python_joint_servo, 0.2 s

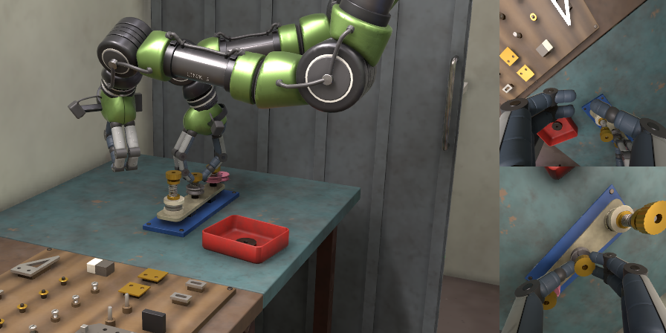R joints -23 29 51 -13 -106 -28, 565 -31 81, 10 14 -98, 63 76 17, 18, tips 0 -17 143, 12 18 145, -12 18 146. L joints 3 13 86 29 -71 131, 600 199 154, 0 0 -100, 73 -68 0, 19, tips 0 19 130, 12 -17 130, -12 -17 131. Torso joints 829. Base. Camera -100 1277 560, 37 -88 -30, -92 -39 2
right.servo_j([-0.398, 0.509, 0.884, -0.234, -1.858, -0.496])
right.gripper.move(0.018)
right.move_thumb(0.000, -0.017, 0.143)
right.move_index(0.012, 0.018, 0.145)
right.move_middle(-0.012, 0.018, 0.146)
left.servo_j([0.055, 0.228, 1.493, 0.509, -1.235, 2.290])
left.gripper.move(0.019)
left.move_thumb(0.000, 0.019, 0.130)
left.move_index(0.012, -0.017, 0.130)
left.move_middle(-0.012, -0.017, 0.131)
torso.move(0.829)
base.move(0.000, 0.000, 0.000)

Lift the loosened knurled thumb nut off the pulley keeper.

right.servo_j([-0.424, 0.459, 0.973, -0.469, -1.663, -1.116])
right.gripper.move(0.003)
right.move_thumb(0.000, 0.021, 0.117)
right.move_index(0.012, -0.015, 0.128)
right.move_middle(-0.012, -0.016, 0.127)
left.move_middle(-0.012, -0.017, 0.130)
